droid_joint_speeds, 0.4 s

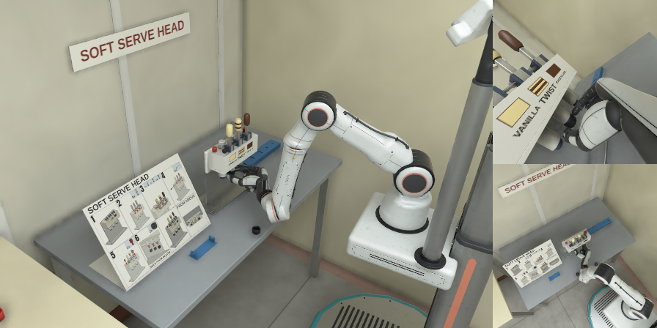R joints -17 54 116 83 -94 108, 719 -8 124, 99 2 -11, 1 -100 -2, 21, tips 23 38 177, 22 96 178, 10 64 89, -14 61 79, -32 59 73. Torso joints 528. Base. Camera -67 1296 1128, 41 -74 -53, -87 -50 1

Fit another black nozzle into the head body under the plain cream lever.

[-0.33, -0.08, 0.39, 0.45, -0.27, 0.37, 0.84, -0.002, -0.004, 0.000, 0.001, -0.004, 0.001, -0.002, -0.002, 0.022, 0.000, -0.007, 0.016, 0.005, -0.006, 0.014, 0.000, 0.000, 0.000, 0.000]
